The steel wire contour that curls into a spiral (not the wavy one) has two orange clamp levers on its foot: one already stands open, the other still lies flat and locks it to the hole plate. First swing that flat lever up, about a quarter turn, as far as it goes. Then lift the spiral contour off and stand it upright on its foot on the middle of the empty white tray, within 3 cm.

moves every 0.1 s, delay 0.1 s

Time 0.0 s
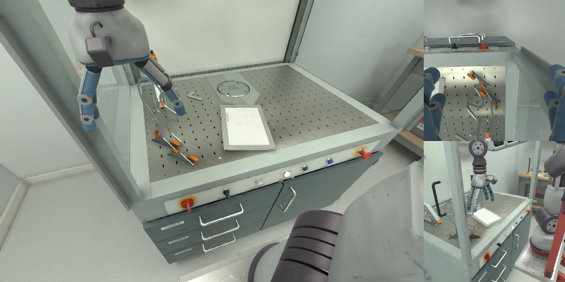C544 R468545317499600500405500469126t518426647i518574647m482574647r482426647e542466261

hold
R505502504498501500500
R512506511496502500500
R521511520494504501500
R530514528491506501500
R535516533489507501500
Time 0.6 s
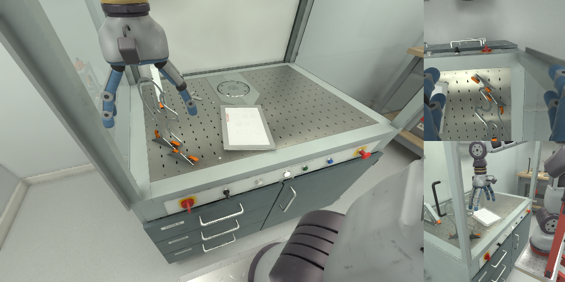C544 R475548323498600493404496474126t518426647i518574647m482574647r482426647e541466262

R535518534489507501500
R535517533489507501500
R535517534489507500500
R533519535489508500500
R529522536488508501500
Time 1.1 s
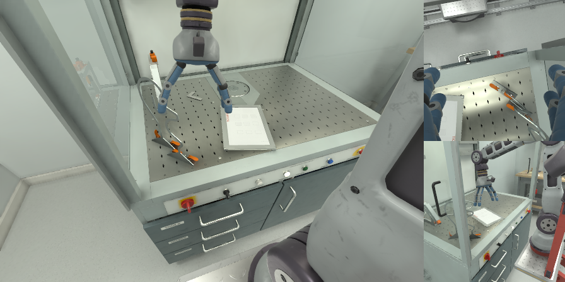C544 R495558343493595470401490491126t518426647i518574647m482574647r482426647e534468279

R523525538487508501500
R516528539487509500500
R507530538486509500500t500501501i500498501m500498501r500502501
R498530536486509501500t500505502i500492503m500492503r500508503
R489531535486509501500t500502500i500499500m500499500r500501500
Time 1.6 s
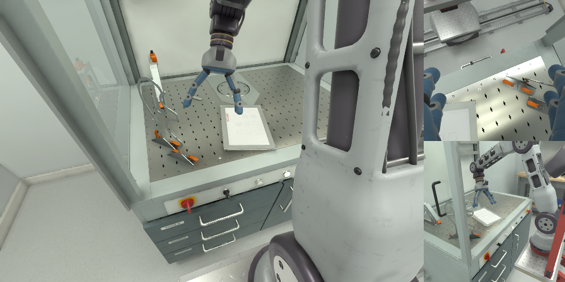C544 R502573363484584448401488510126t518428648i518572648m482572648r482428648e530480312

R482532533487509501500t500503499i500497499m500497499r500503499
R476533531487509502500
R471531528488509502500t500503499i500498499m500498499r500502499
R467530526489508501500t500504499i500497499m500497499r500503499
R466529524489507501500t500501500i500498500m500498500r500502500
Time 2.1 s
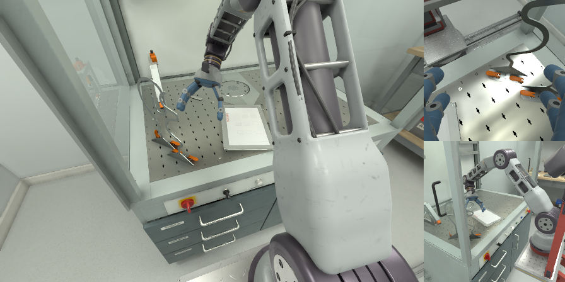C544 R490588378474570434404490527120t518432647i518568647m482568647r482432647e525498335

R466529523489507502500t500504502i500493502m500493502r500507502
R465530523489508502500t500501500i500499500m500499500r500501500
R465529523489508501500t500504500i500498500m500498500r500502500
R465529524489508501500t500501500i500497500m500497500r500503500
R470525521491507502500t500500499i500501499m500501499r500499499
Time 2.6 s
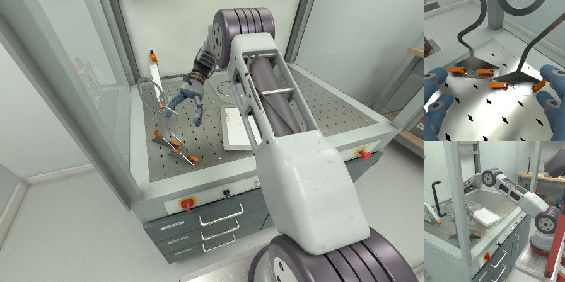C544 R471604390464555424409496541111t518436647i518563647m482563647r482437647e517526354

R477520516493505502500t500502499i500498499m500498499r500502499
R485511509496503501500t500501500i500499500m500499500r500501500
Rt500506501i500492501m500492501r500508501
Rt500503500i500498500m500498500r500502500
R500500500500501500500t500503500i500496500m500496500r500504500
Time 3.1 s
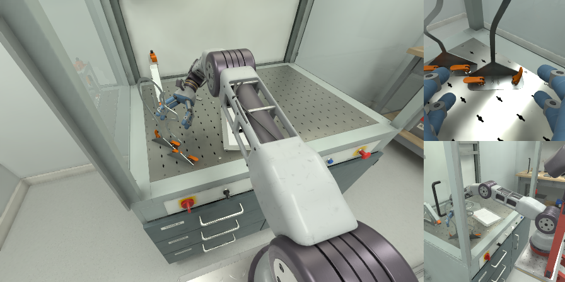C544 R462611396458547422411498547103t518440647i518559647m482559647r482442647e513547360

Rt500504500i500494500m500494500r500506500
Rt500499500i500502500m500502500r500498500
R499503498
R498507495500500501500
R496512491i500502499m500502499r500498499
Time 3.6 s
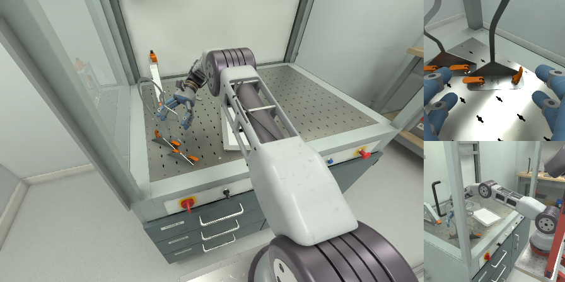C544 R461612396458547423412498547102t518441647i518559647m482559647r482441647e513547360

R493517488501499501500
R492520486501499501500
R492520485
R493517486501500501500
R494512488
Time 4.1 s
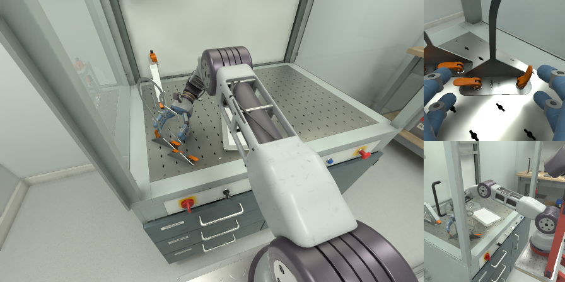C544 R458621388457547422411496546103t518440647i518560646m482560646r482440646e510546359

R496506491
R496503492
R496501492
R496501492
R496501494r500501501
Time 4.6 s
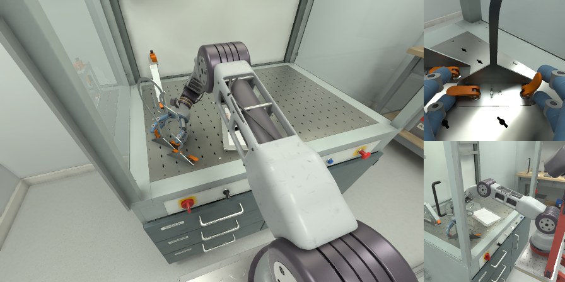C544 R455624384458547423411496546104t518440647i518560646m482560646r482439646e508543358

R497501495r500502501
R497501495
Rr500504502
R498501497
Rr500505502
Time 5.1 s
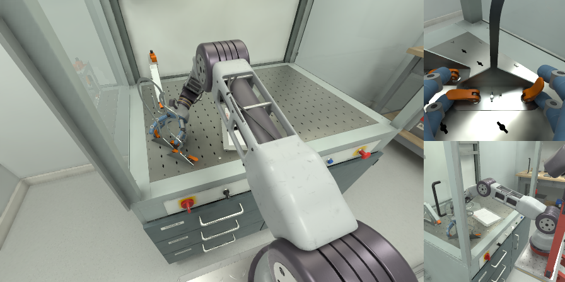C544 R455624383459548422411496545104t518440647i518560646m482560646r482438646e507542357

hold
R498502497498501499500r500506502
R497502498497502496500
R497502499497502494500r500506502
R497501499496502493500r500508502
R497500498495503491500m500501501r500509502
